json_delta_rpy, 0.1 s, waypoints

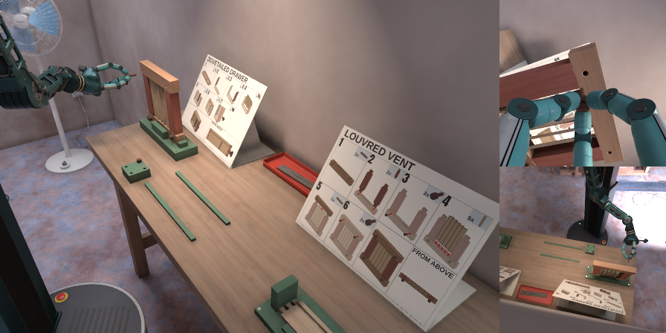R 241 519 249, 87 49 -3, 37 -62 69, 9, tips 0 -12 152, 11 7 152, -12 7 152. Base. Camera 573 -859 737, 7 83 -55, 100 -9 -1

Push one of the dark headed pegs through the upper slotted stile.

{"arm": {"position": {"x": 8.3, "y": 10.2, "z": 3.1}, "rotation": {"roll": -0.3, "pitch": -1.9, "yaw": 1.0}, "grip": 0.08, "thumb": {"thumb_x": 0.0, "thumb_y": 20.4, "thumb_z": -12.9}, "index": {"index_x": -26.0, "index_y": -14.0, "index_z": -19.0}, "middle": {"middle_x": 27.0, "middle_y": -16.0, "middle_z": -21.0}}, "base": {"forward": -0.3, "left": 0.0, "turn_left": 0.0}}
